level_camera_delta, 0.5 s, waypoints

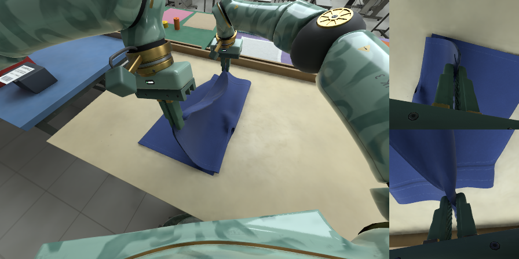R 139 340 545, 21 96 19, -91 12 40, 8. L -40 240 172, 20 94 -26, -88 29 38, 5. Base. Head -6 57. Camera 420, 0 84 54, 100 0 0

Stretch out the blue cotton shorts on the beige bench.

R497506501503499492499 L461523514498499490502 B500500500
